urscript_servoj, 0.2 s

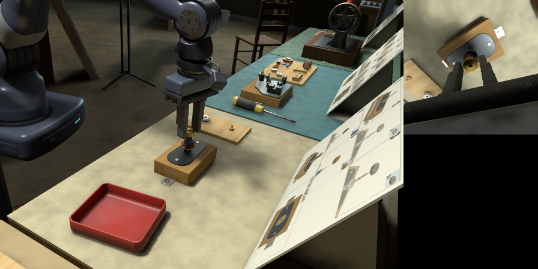R joints 11 39 71 0 70 -162, 564 -100 92, 0 0 -100, -49 -87 0, 32. Torso joints 437. Camera 702 -700 424, -16 86 -49, 97 23 9
servoj([0.1967, 0.6764, 1.2313, 0.0005, 1.2284, -2.8313])
rq_move(181)
set_torso([0.437])

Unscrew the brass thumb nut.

servoj([0.1970, 0.6736, 1.2347, 0.0011, 1.2245, -2.7054])
rq_move(165)
